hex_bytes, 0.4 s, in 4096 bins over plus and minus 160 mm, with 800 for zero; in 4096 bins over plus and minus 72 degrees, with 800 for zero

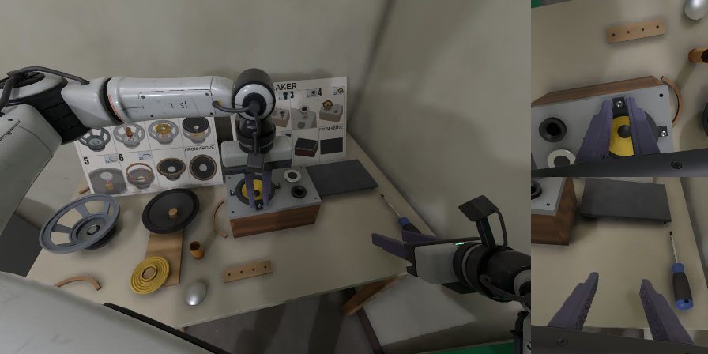R 283 423 220, -7 77 64, 99 0 10, 60. L -16 396 305, 0 100 -1, -98 0 -18, 22. Base. Head 18 46. Camera 536, 0 72 70, 100 0 0

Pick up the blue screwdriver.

8559938C77E88077B68F78037EC78186D8486CAD4D800800800800800
